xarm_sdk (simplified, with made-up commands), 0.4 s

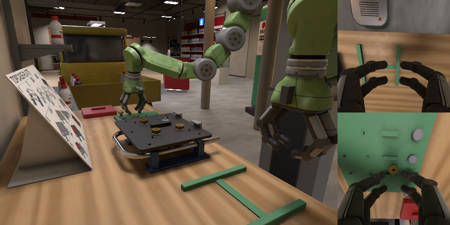R 530 -384 41, 1 -17 -99, 100 7 0, 32, tips 18 -24 146, 18 24 147, -18 24 146, -18 -24 147. L 433 310 113, 0 0 -100, -1 100 0, 24, tips 18 20 131, 18 -20 131, -18 -20 131, -18 20 130. Base. Camera 818 536 302, -44 -85 -28, -89 46 0
right.set_servo_cartesian([530.0, -384.4, 41.2, 179.9, 9.9, 93.9])
right.set_gripper_position(216)
right.move_thumb(18.1, -24.1, 146.2)
right.move_index(18.4, 23.9, 146.5)
right.move_middle(-18.4, 24.1, 146.4)
right.move_ring(-18.4, -23.5, 146.6)
left.set_servo_cartesian([432.6, 310.2, 112.8, 179.9, 0.0, -179.4])
left.set_gripper_position(163)
left.move_thumb(18.4, 20.0, 130.6)
left.move_index(18.4, -20.2, 130.7)
left.move_middle(-18.4, -20.0, 130.6)
left.move_ring(-18.4, 20.4, 130.3)
base.move(0.0, 0.0, 0.0)

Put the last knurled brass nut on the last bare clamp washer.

right.set_servo_cartesian([530.6, -383.3, 39.9, 179.9, 9.9, 94.0])
right.set_gripper_position(215)
right.move_thumb(18.0, -24.4, 146.3)
right.move_index(18.4, 24.3, 146.6)
right.move_middle(-18.4, 24.2, 146.3)
right.move_ring(-18.4, -23.4, 146.5)
left.set_servo_cartesian([432.7, 310.0, 112.8, 179.9, 0.0, -179.4])
left.set_gripper_position(164)
left.move_thumb(18.4, 20.8, 130.1)
left.move_index(18.4, -20.4, 130.9)
left.move_middle(-18.4, -20.7, 130.5)
left.move_ring(-18.4, 21.0, 130.4)
base.move(-0.1, -0.1, 0.0)
